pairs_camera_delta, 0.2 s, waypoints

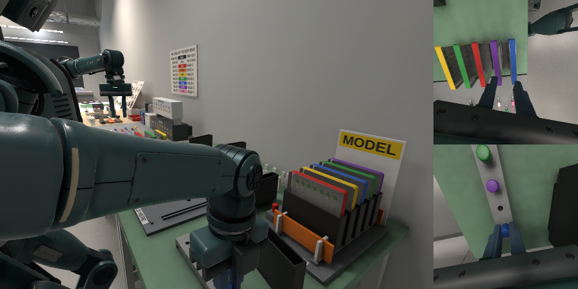R 18 233 347, -2 96 28, 83 -14 53, 14. L -390 -120 877, -2 96 28, -97 6 -26, 30. Base. Camera 358, 1 -96 -28

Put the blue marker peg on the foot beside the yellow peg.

R: position x=-1 y=-12 z=-4 rotation rx=+0.0 ry=+0.1 rz=+0.0 grip=-14 | L: position x=+0 y=+0 z=+0 | base forward=+0 left=+0 turn_left=+0.0
